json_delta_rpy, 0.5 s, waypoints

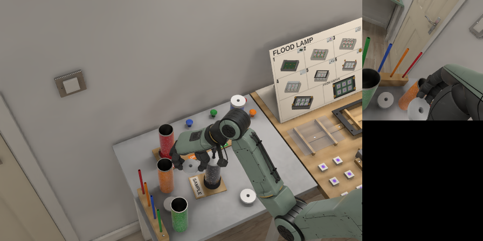R 491 344 177, 0 0 -100, 45 89 0, 44, tips 20 21 148, 31 85 150, 8 85 150, -13 51 67. Camera -217 495 1339, 60 -11 -79, -21 -98 -2

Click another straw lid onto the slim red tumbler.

{"arm": {"position": {"x": 120.3, "y": 33.4, "z": 24.3}, "rotation": {"roll": 0.1, "pitch": -0.1, "yaw": -0.1}, "grip": 0.26, "thumb": {"thumb_x": 3.0, "thumb_y": 37.1, "thumb_z": -10.0}, "index": {"index_x": -2.0, "index_y": -18.0, "index_z": -5.1}, "middle": {"middle_x": -0.5, "middle_y": -17.5, "middle_z": -6.5}, "ring": {"ring_x": 0.0, "ring_y": 0.7, "ring_z": 0.0}}}
